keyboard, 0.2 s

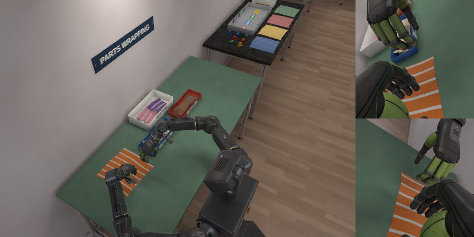R -179 1269 871, -4 100 -3, -73 -5 -68, 43, tips 15 18 124, 21 76 125, 4 76 125, -13 76 122, -28 78 109. L -279 1288 751, 2 100 4, -33 5 -94, 44, tips 15 -17 124, 21 -76 125, 4 -76 125, -13 -77 122, -28 -78 110. Base. Camera 1407, -1 73 69, 100 1 0

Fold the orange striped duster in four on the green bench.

R> a4 w5 q1 L> d1 f16 w18 e4
